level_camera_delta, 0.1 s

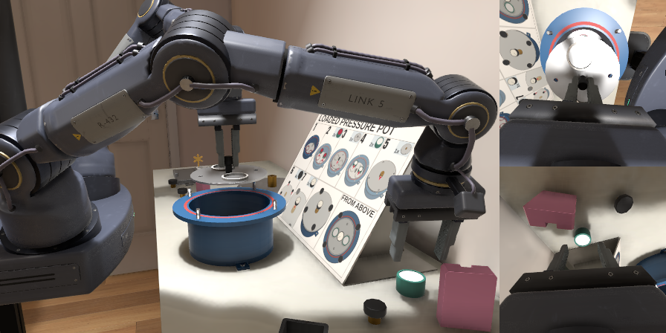R 244 248 514, 0 96 29, -100 0 -1, 57. L -47 146 732, 0 100 0, -99 0 -15, 16. Base. Camera 327, -1 21 98, 100 3 0

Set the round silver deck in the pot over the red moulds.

R500499500500500500500 L500516486499506500492 B500500500
